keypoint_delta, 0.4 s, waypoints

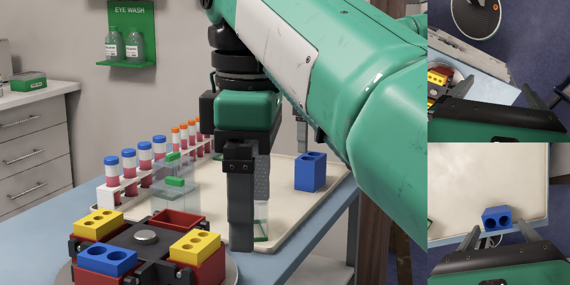R 215 384 1295, 1 100 0, 52 -1 86, 86. L 32 221 521, 0 100 0, -20 0 -98, 110. Base. Camera 1354, -1 28 96, 100 2 0

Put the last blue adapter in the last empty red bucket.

R499532494502500500501499500 L500500500
